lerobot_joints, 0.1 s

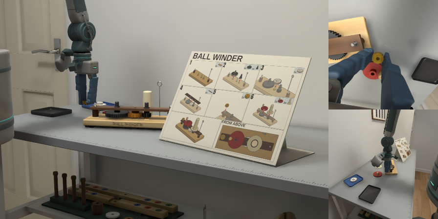R joints 11 50 117 0 13 -5, 482 -89 75, -1 0 -100, 10 100 0, 26. Torso joints 327. Base. Camera -915 -1293 367, 84 52 -18, 52 -85 -1
{"j1.pos": 11.1, "j2.pos": 50.3, "j3.pos": 116.9, "j4.pos": -0.5, "j5.pos": 12.9, "j6.pos": -5.0, "grip.pos": 29, "t1.pos": 327.1, "forward.pos": 0.0, "left.pos": 0.0, "turn_left.pos": 0.0}

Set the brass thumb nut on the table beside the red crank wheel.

{"j1.pos": 10.2, "j2.pos": 52.2, "j3.pos": 116.3, "j4.pos": 0.3, "j5.pos": 11.1, "j6.pos": 19.6, "grip.pos": 16, "t1.pos": 327.1, "forward.pos": 0.1, "left.pos": 0.2, "turn_left.pos": 0.0}
